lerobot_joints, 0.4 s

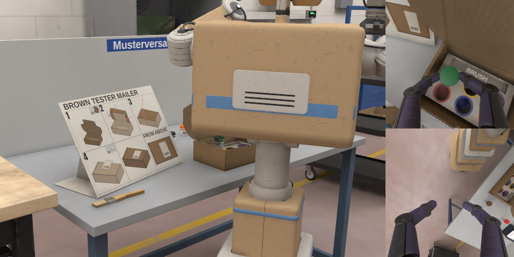R joints 149 29 -114 108 -84 49 71, 328 -245 372, 0 0 -100, 0 100 0, 52, tips 0 -35 146, 0 34 146. L joints 112 -8 -132 116 -69 15 23, 286 232 99, 0 50 -87, 100 1 0, 33, tips 0 25 146, 0 -25 146. Torso joints 516. Base. Camera -1296 -187 548, 92 30 -25, 32 -95 2
{"right_j1.pos": 148.7, "right_j2.pos": 29.4, "right_j3.pos": -113.7, "right_j4.pos": 108.1, "right_j5.pos": -83.7, "right_j6.pos": 48.7, "right_j7.pos": 70.7, "right_grip.pos": 41, "right_thumb_x.pos": 0.0, "right_thumb_y.pos": -34.7, "right_thumb_z.pos": 145.8, "right_index_x.pos": 0.0, "right_index_y.pos": 33.9, "right_index_z.pos": 146.3, "left_j1.pos": 112.2, "left_j2.pos": -8.3, "left_j3.pos": -132.2, "left_j4.pos": 116.1, "left_j5.pos": -68.5, "left_j6.pos": 14.5, "left_j7.pos": 23.3, "left_grip.pos": 26, "left_thumb_x.pos": 0.0, "left_thumb_y.pos": 24.7, "left_thumb_z.pos": 145.8, "left_index_x.pos": 0.0, "left_index_y.pos": -25.2, "left_index_z.pos": 146.4, "t1.pos": 515.9, "forward.pos": 0.0, "left.pos": 0.0, "turn_left.pos": 0.0}

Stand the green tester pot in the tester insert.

{"right_j1.pos": 148.7, "right_j2.pos": 29.4, "right_j3.pos": -113.7, "right_j4.pos": 108.1, "right_j5.pos": -83.7, "right_j6.pos": 48.7, "right_j7.pos": 70.7, "right_grip.pos": 41, "right_thumb_x.pos": 0.0, "right_thumb_y.pos": -35.0, "right_thumb_z.pos": 145.7, "right_index_x.pos": 0.0, "right_index_y.pos": 34.2, "right_index_z.pos": 146.3, "left_j1.pos": 108.0, "left_j2.pos": -9.5, "left_j3.pos": -134.7, "left_j4.pos": 113.0, "left_j5.pos": -67.9, "left_j6.pos": 11.7, "left_j7.pos": 22.9, "left_grip.pos": 15, "left_thumb_x.pos": 0.0, "left_thumb_y.pos": 9.6, "left_thumb_z.pos": 141.2, "left_index_x.pos": 0.0, "left_index_y.pos": -2.2, "left_index_z.pos": 138.8, "t1.pos": 515.9, "forward.pos": 0.1, "left.pos": -0.3, "turn_left.pos": 0.0}
